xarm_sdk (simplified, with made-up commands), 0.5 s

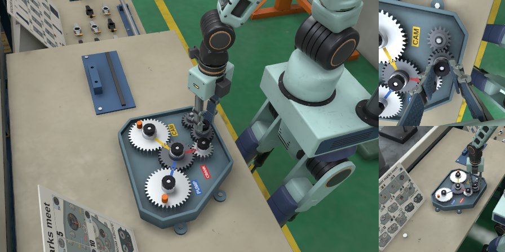R 299 -32 101, 0 0 -100, -91 -41 1, 31. Base. Camera 605 551 828, -27 -60 -75, -94 34 7
arm.set_servo_cartesian([298.6, -31.9, 101.3, 179.7, -0.1, -65.5])
arm.set_gripper_position(192)
base.move(0.0, 0.0, 0.0)

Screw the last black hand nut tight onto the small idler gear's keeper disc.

arm.set_servo_cartesian([298.6, -31.8, 101.4, 179.8, -0.1, -65.5])
arm.set_gripper_position(112)
